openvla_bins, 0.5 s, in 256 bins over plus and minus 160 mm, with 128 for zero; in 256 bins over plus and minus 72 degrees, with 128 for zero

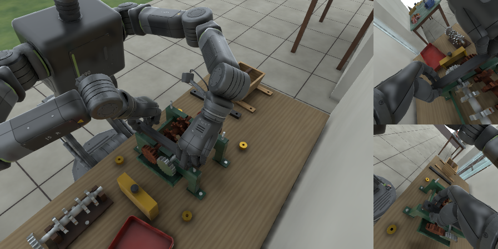R -126 5 669, -3 66 75, 62 -58 53, 18, tips 15 30 124, 24 63 126, 6 63 125, -10 40 59, -21 40 53. L 9 88 601, -4 66 75, 62 -58 53, 18, tips 15 -29 124, 23 -62 126, 5 -62 125, -10 -40 60, -21 -40 54. Base. Camera 1455, 3 -65 -76

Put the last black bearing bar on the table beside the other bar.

128 125 124 128 128 128 9 128 128 128 128 128 128 128 128 128 127 129 127 128 128 128 127 126 125 128 128 128 8 127 127 128 128 128 128 128 128 128 128 127 126 128 127 127 128 128 128
